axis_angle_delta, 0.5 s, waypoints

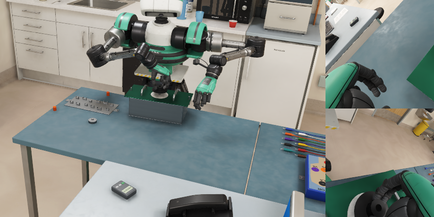R 380 111 998, -3 -1 -100, -65 76 1, 23, tips 15 26 124, 24 64 126, 6 65 125, -10 43 56, -22 42 51. L 449 330 971, 0 1 -100, -96 27 0, 23, tips 15 -28 125, 24 -66 125, 6 -66 126, -10 -40 66, -22 -39 60. Base. Camera 2049 599 1750, -86 -24 -45, -30 95 6

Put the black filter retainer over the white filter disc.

right position: -0.1 0.0 -1.3; rotation: 0.11 0.82 0.55 0.1; gripper: 0.8; thumb: 0.2 2.1 -0.6; index: -0.2 -1.2 -0.4; middle: 0.0 -0.8 -0.3; ring: 0.0 -0.1 0.0; little: 0.1 0.0 0.0
left gripper: 2.3; thumb: 0.0 0.0 0.0; index: 0.0 0.0 0.1; middle: 0.0 0.0 0.0; ring: 0.0 0.1 -0.1; little: 0.0 0.0 0.0
base: 0.0 0.0 0.0
